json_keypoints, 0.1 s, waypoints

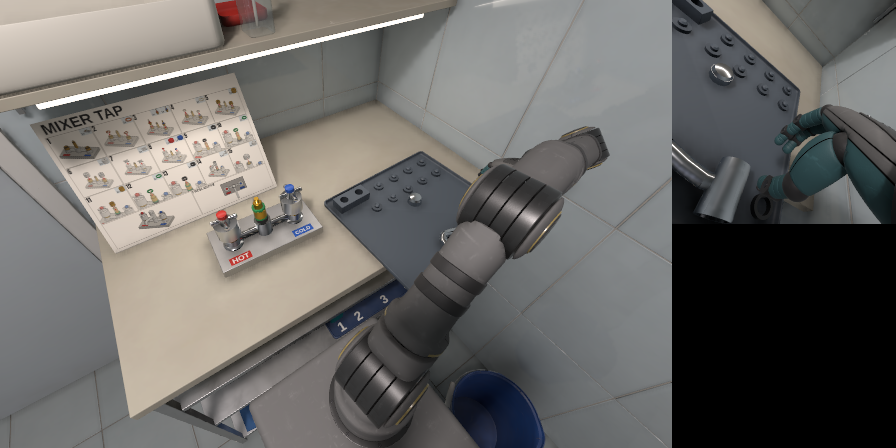R 230 -493 85, 0 1 -100, 98 -20 0, 37, tips 13 14 104, 20 65 105, 5 64 105. Base. Head -34 50. Camera 2 114 592, 53 -36 -76, -56 -83 0
{"arm": {"points": [229.5, -493.8, 205.2, 201.8, -486.8, 85.2, 258.0, -498.5, 85.2], "thumb": [12.9, 14.5, 104.2], "index": [19.8, 64.6, 105.3], "middle": [5.5, 64.4, 105.2]}, "base": [0.0, 0.0, 0.000], "head": [-0.600, 0.871]}

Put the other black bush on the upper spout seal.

{"arm": {"points": [210.4, -529.9, 179.6, 182.6, -523.1, 59.5, 239.1, -536.0, 59.7], "thumb": [13.0, 14.4, 104.6], "index": [19.8, 63.7, 105.0], "middle": [5.4, 64.8, 105.2]}, "base": [0.0, 0.1, 0.000], "head": [-0.602, 0.872]}
